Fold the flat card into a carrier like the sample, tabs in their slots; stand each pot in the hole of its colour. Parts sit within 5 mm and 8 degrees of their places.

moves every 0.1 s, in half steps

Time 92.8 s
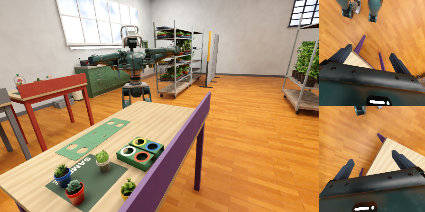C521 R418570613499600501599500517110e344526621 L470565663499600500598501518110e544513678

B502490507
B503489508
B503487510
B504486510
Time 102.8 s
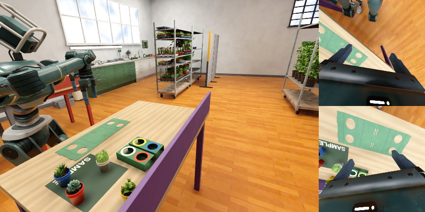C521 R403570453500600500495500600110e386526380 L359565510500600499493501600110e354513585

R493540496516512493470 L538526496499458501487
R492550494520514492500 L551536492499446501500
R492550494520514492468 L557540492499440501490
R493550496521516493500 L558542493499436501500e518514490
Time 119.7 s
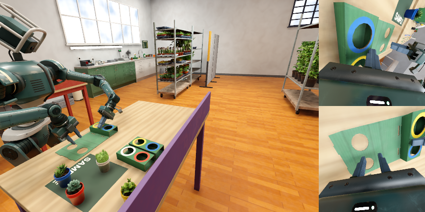C521 R384616422514595527541470586039e346548341 L403616458467564431472423443000e377561554

R465514422469500517500
R468522431470500516500
R479528453477500511500
R490526476484500507500
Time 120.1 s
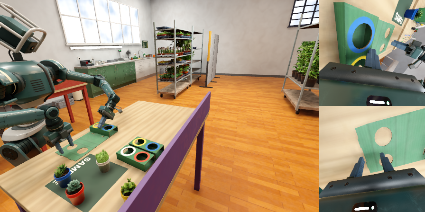C521 R378621410504600509543490590046e343547339 L403616458467564431472423443000e377561554

R497516492
R500506497
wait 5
R501502499
hold
hold
R503502500
hold
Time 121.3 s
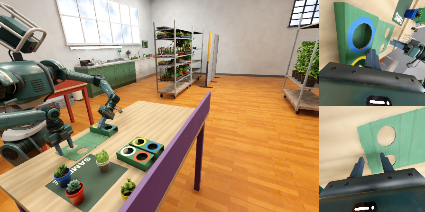C521 R378622409504600507543492590046e344548340 L403616458467564431472423443000e377561554

R501504499
R503516500e507496501
R504530499e510506507
R504530501e508510506
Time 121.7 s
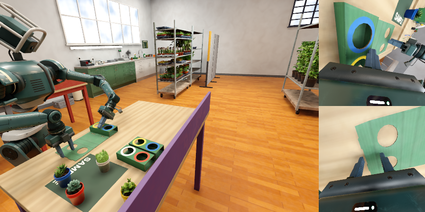C521 R379626409503600507543493590046e345548341 L403616458467564431472423443000e377561554

R501522501
R501512501
hold
hold
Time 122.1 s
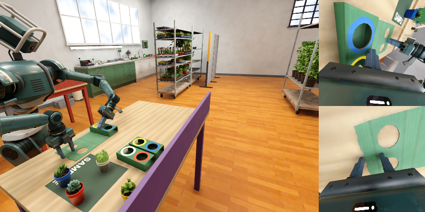C521 R379627409503600506543493590047e346549341 L403616458467564431472423443000e377561554

R504508507
R506506511
R507506513
R507502513
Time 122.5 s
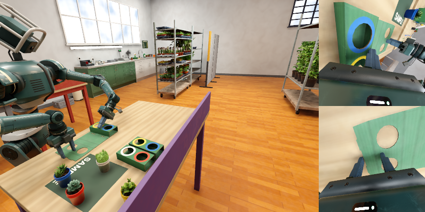C521 R379627410503600505543495590047e347550342 L403616458467564431472423443000e377561554

R506492508
R504476507
R506458508
R507446513
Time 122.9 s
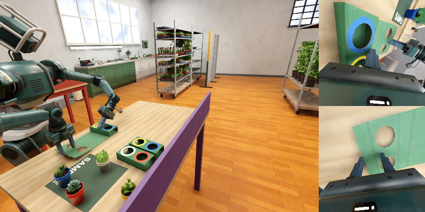C521 R379621411503600506544494590048e347548341 L403616458467564431472423443000e377561554

R510440521
R514436528
R518440535
R517454534
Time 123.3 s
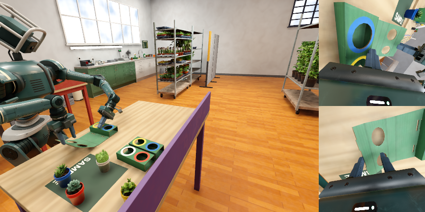C521 R382609416503600505544494590048e351546343 L403616458467564431472423443000e377561554

R504492507507500496500
R489534477511500494500
R484558465514500494500
R484564467513500496500
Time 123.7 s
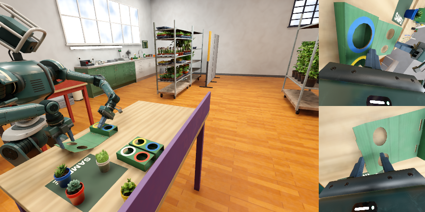C521 R380616411506599512543486589046e344545340 L403616458467564431472423443000e377561554

R492564477508500497500
R497558489506500497500
R501534496
R500512497
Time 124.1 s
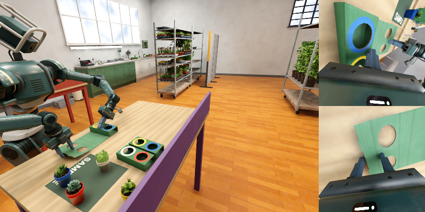C521 R379625409508598516543482588046e339547338 L403616458467564431472423443000e377561554

hold
hold
hold
R507500510
R510500518497500500500
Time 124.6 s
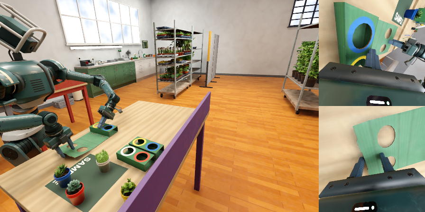C521 R379625410508598516543483589046e340547338 L403616458467564431472423443000e377561554

R510504516484500507500e554512523
R504506504475500514500e568514534
R504508504470500516500
R504510504470500516500
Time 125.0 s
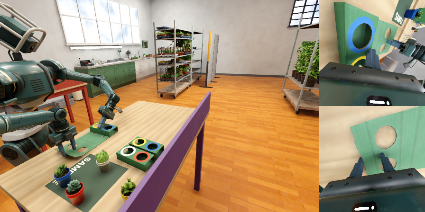C521 R379626411498600496544504590047e352550344 L403616458467564431472423443000e377561554

R506506506469500517500
R507500510472500514500
R510492516486500506500
R514486523506500497500
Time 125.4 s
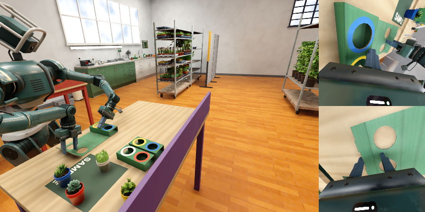C521 R380624412491598481543521588049e363553352 L403616458467564431472423443000e377561554

R516482527518500490500
R517482531524498487500
R518490533527498487500
R517496531527500487500
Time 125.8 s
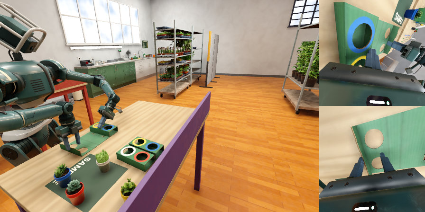C521 R383621418499600497544503590048e360552350 L403616458467564431472423443000e377561554

R516504527525500489500
R513510524521500490500
R511518520517500492500
R510522516511500494500
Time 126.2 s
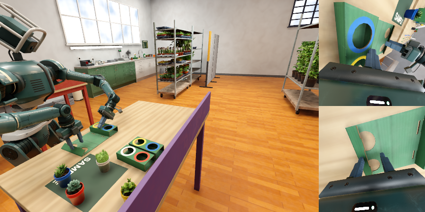C521 R385623422505599510544489589047e357552348 L403616458467564431472423443000e377561554

R507524510508500497500
R504522507
R504516504
R503508503
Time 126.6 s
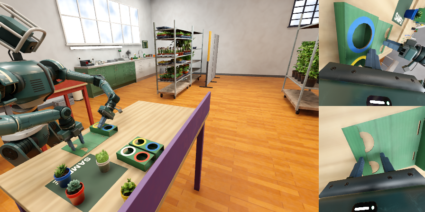C521 R385626423506599512544487589047e356553348 L403616458467564431472423443000e377561554

R500492497
R497472492
R492458480
R487456473501500499491
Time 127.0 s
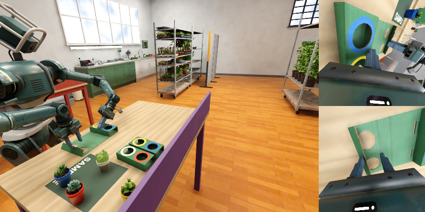C521 R384619420506599513544486589046e354551345 L403616458467564431472423443000e377561554

R483466466501500499500
R483478463504500499482
R483490463507500499500
R483498466510500496481
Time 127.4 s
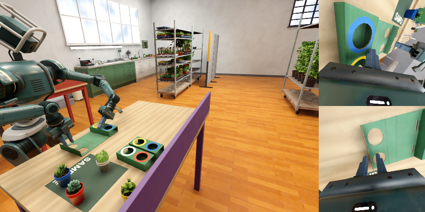C521 R380615413508598516543482588019e343546339 L403616458467564431472423443000e377561554

R487504470510500496500
R489508472510500496485
R490510476510500496500
R492508483507500496500
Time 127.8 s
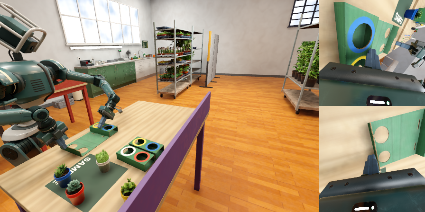C521 R378616407512597523543474587000e331541335 L403616458467564431472423443000e377561554

R496506490
R499504496501500499500
hold
hold
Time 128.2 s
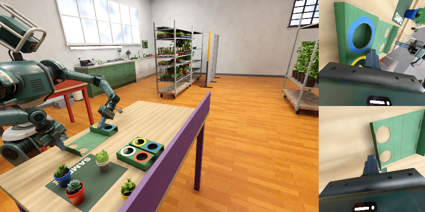C521 R377617406513596524542472586000e328540335 L403616458467564431472423443000e377561554

hold
R506522506501500501500
R508544511
R510552513503500500500
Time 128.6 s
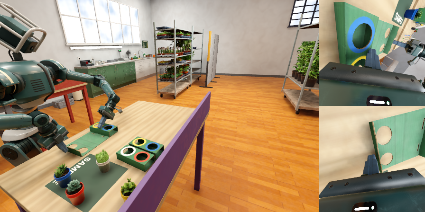C521 R378623408512596525542472586000e331542335 L403616458467564431472423443000e377561554

R508544511
R508526511
R508508511
R504500507
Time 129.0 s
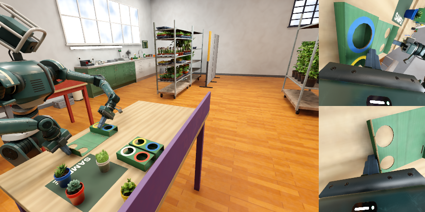C521 R379627410512596525542472586000e335546337 L403616458467564431472423443000e377561554

R504498504501500499500
R504494504507500496500
R504488507513500493500
R506482508518500490500
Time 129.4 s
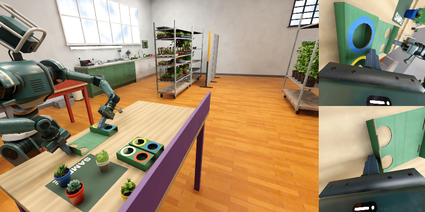C521 R379626410514595529542468585000e333545336 L403616458467564431472423443000e377561554

R504478510523500489500
R507472513528500486500
R507468516533498484500
R510466518534498483500
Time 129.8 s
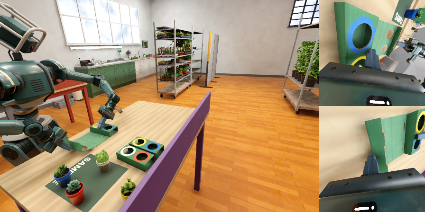C521 R380620412523584549537446576000e325540334 L403616458467564431472423443000e377561554

R508466520534500483500
R510466521535500484500
R513468524533500484500
R520464528521502487500
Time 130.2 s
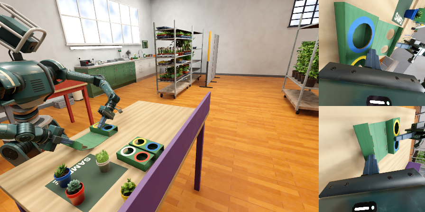C521 R382613417532568566530426561000e320537334 L403616458467564431472423443000e377561554

R523456540513502493500
R528456554
R531466562
R532478567
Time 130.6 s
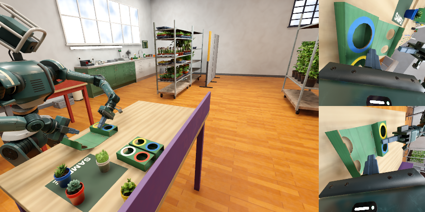C521 R388605429534565568529424558000e326540334 L403616458467564431472423443000e377561554

R534488568
R535502569e581540527
R534512565e578540533
R527518550e558532527
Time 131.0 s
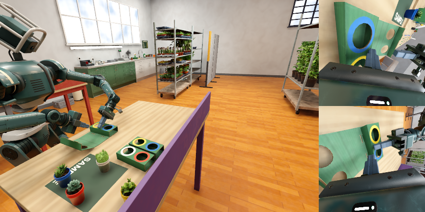C521 R395606443534565568529424558000e343549340 L403616458467564431472423443000e377561554

R518518533
R510512516
R504504504500498500500
hold
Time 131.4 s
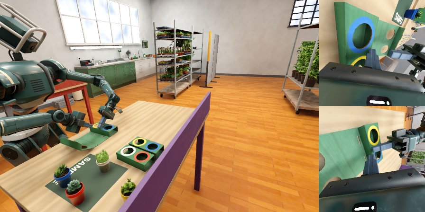C521 R397608446534565569528424558000e348552343 L403616458467564431472423443000e377561554

hold
hold
R501490499483500508500
R501478499466500517500
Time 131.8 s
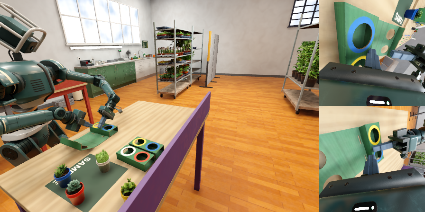C521 R397606446531571563531430564000e349552343 L403616458467564431472423443000e377561554

R500468494453502524500
R494468486448502527500
R484474465452500523500
R473486442465500518500
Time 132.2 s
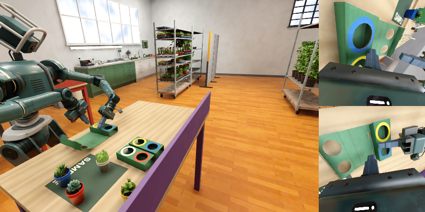C521 R395600441517592535541461583000e362546350 L403616458467564430472423443000e377561554

R466498429480500511500
R465506428490500504500
R465512428494500503500
R465512428
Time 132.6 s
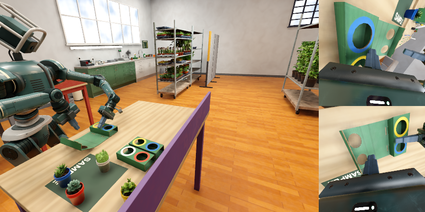C521 R388600428514595528542469585000e351543343 L403616458467564431472423443000e377561554

R466512429499500501500
R468512431
R469518435500500500500
R475526443506500497500
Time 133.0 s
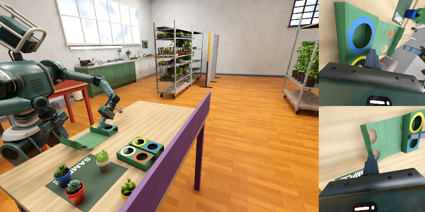C521 R380604412514595528542469585000e332540336 L403616458467564431472423443000e377561554

R484540465516500493500
R494548483523500489500
R503550497525500489500
R506548506525500489500
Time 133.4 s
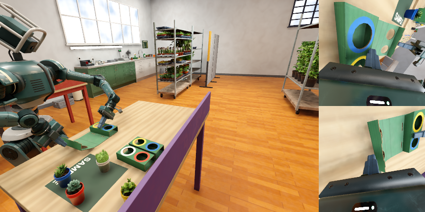C521 R379614408521588543539452579000e320537334 L403616458467564431472423443000e377561554

R507536507521500490500
R506524506514500492500
R504512501
hold
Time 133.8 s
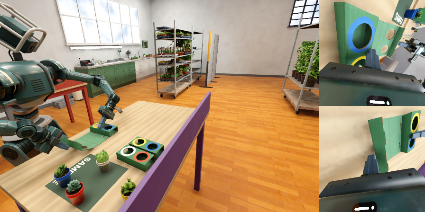C521 R379618409525583550536444574000e320537334 L403616458467564431472423443000e377561554

hold
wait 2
R503506508
R504512518
R506512517
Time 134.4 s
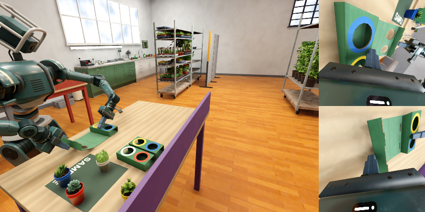C521 R380619411525583550536444575000e322538334 L403616458467564431472423443000e377561554

R507506513
R507498510507500499500
R508492511514500494500
R508484514520500492500
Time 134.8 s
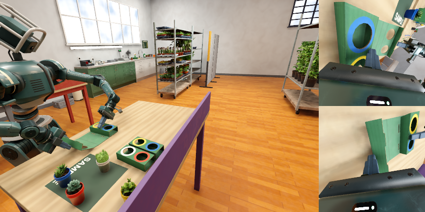C521 R380620412525582552536442573000e322539334 L403616458467564431472423442000e377561554

R510478518523500489500
R513474521527500487500
R514472523528500486500
R516468527518502490500
